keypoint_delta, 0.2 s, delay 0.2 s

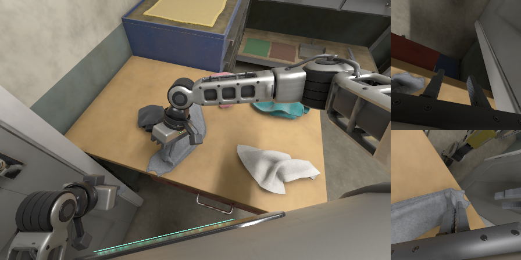R -88 482 218, -28 89 -35, -56 -45 -69, 5. L -236 505 128, 4 91 41, -100 0 9, 46. Base. Head -12 57. Camera 1339, 0 84 54, 100 0 0

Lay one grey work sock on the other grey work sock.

R528517534469474463477471473 L500500500 B500500500 E501500
